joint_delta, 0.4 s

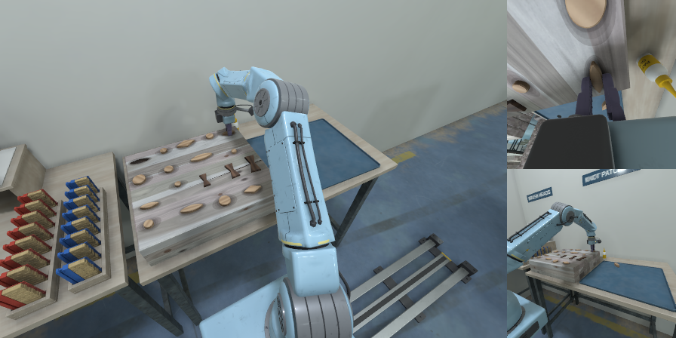R joints 21 50 27 64 -47 83 -100, 698 -95 116, 1 -2 -100, 99 -14 2, 15. Torso joints 399. Base. Camera 12 147 630, 63 -32 -71, -45 -89 0

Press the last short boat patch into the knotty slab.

R507503505507509486503485 B500500500
